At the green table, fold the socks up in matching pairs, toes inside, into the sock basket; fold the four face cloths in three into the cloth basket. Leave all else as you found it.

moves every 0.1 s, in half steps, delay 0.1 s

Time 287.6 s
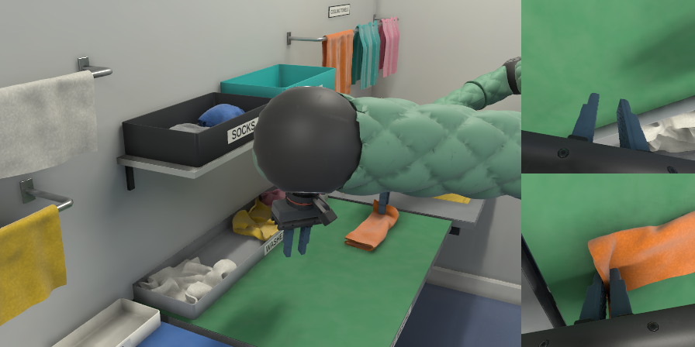C520 R589667614490598484452481414006e705575672 L518642511492598515408498461024e514541385

L567510581501476488500e470506605
R502498498 L569508581503478488500e477508606
L571510580503478488500
L571510580503478488500
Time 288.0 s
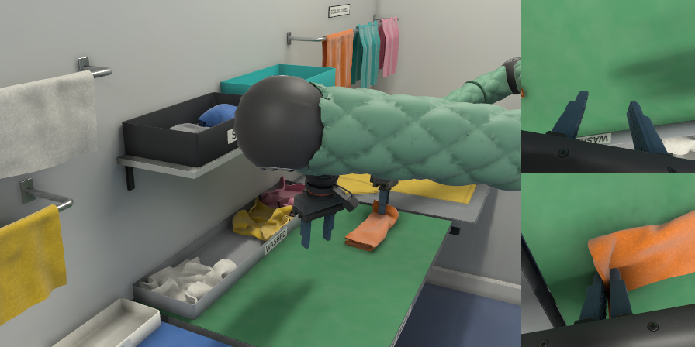C520 R589667614490598484452481414006e705575672 L532645528498599515416506447050e508541406

L569508581503476488500e484522600
L565512577503478488500e490522601
L563514579503478488500e492526597
L558522573501482490500e496534595
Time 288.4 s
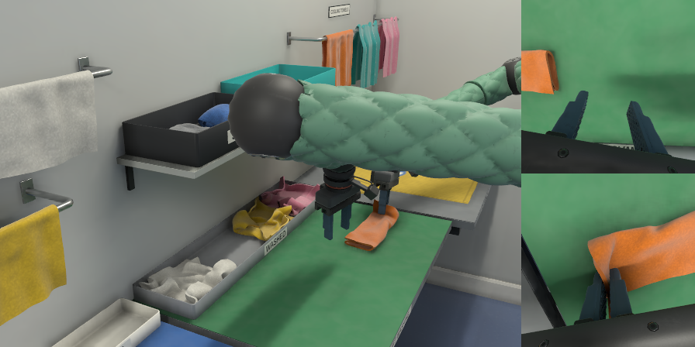C520 R589667614490598484452481414006e705575672 L546648546503599517427514434050e505544427

L552528570499484492500e497536591
L545534563500486494500e503538590
L541534561500486494500e505540584
L539536557498488494500e509542584
